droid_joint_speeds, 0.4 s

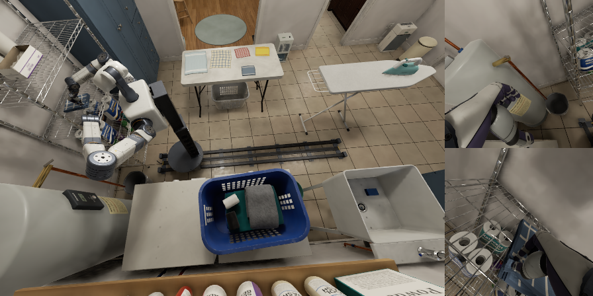R joints 108 73 -117 85 78 -47 30, 600 -516 1000, 0 0 -100, 98 -20 0, 0, tips 15 37 125, 17 52 126, 6 44 64, -10 41 58, -21 40 52. L joints 151 46 -111 141 97 -75 91, 363 133 1187, 1 0 -100, -100 0 -1, 80, tips 15 1 124, 21 -94 126, 4 -95 126, -12 -95 121, -27 -94 108. Torso joints 722. Base. Camera -202 845 2010, -14 -38 -92, -90 42 -4

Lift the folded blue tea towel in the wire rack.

[0.09, 0.01, 0.09, 0.00, 0.05, -0.16, -0.07, 1.00, 0.000, 0.000, 0.000, 0.000, 0.000, 0.000, 0.000, 0.003, 0.000, -0.002, 0.003, -0.004, -0.001, 0.002, -0.003, 0.00, 0.00, 0.00, 0.00, 0.00, 0.00, 0.00, 0.16, 0.000, 0.000, 0.000, 0.000, 0.000, 0.000, 0.000, 0.000, 0.000, 0.000, 0.000, 0.000, 0.000, 0.000, 0.000, 0.000, 0.000, 0.000, 0.000]
